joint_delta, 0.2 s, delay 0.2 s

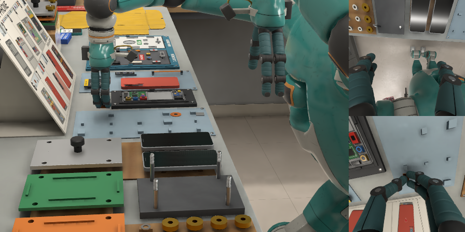R joints 122 51 -77 81 98 -92 -23, 586 -99 33, 0 0 -100, 17 99 0, 0, tips 0 -7 145, 12 7 146, -12 7 147. L joints 134 93 -52 134 -44 107 -8, 293 229 200, 0 0 -100, 0 -100 0, 126, tips 0 75 145, 12 -74 147, -12 -74 147. Torso joints 337. Base. Camera 561 1205 526, -10 -92 -38, -99 11 1

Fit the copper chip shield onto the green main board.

R486617520629516493475501t500505498i500497499m500494498 L501500501499501501501500 B500500500
